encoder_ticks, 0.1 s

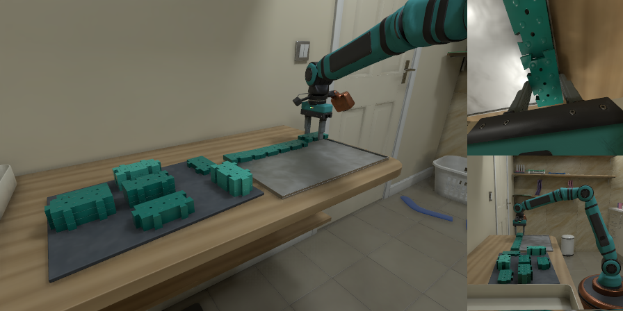R joints 21 18 90 0 72 72, 775 -271 35, 0 0 -100, 100 -6 0, 55. Camera 177 508 316, 77 -52 -36, -57 -82 -2
2286,2252,3076,2051,2862,2871,55

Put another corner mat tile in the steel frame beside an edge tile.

2285,2253,3081,2051,2856,2871,45
